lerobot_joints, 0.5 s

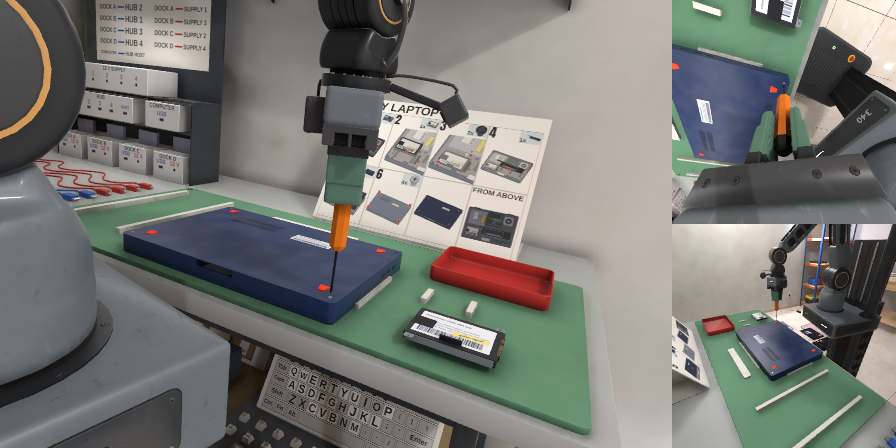R joints 7 4 131 0 45 -133, 378 -37 164, 1 0 -100, -81 -59 0, 18. Torso joints 540. Base. Camera -5 -317 257, 77 57 -27, 62 -78 12
{"j1.pos": 6.6, "j2.pos": 3.5, "j3.pos": 131.4, "j4.pos": -0.1, "j5.pos": 44.8, "j6.pos": -132.9, "grip.pos": 19, "t1.pos": 539.8, "forward.pos": 0.0, "left.pos": 0.0, "turn_left.pos": 0.0}

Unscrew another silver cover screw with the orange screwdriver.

{"j1.pos": 6.7, "j2.pos": 3.4, "j3.pos": 131.6, "j4.pos": -0.2, "j5.pos": 44.8, "j6.pos": -63.5, "grip.pos": 9, "t1.pos": 539.9, "forward.pos": 0.0, "left.pos": 0.0, "turn_left.pos": 0.0}
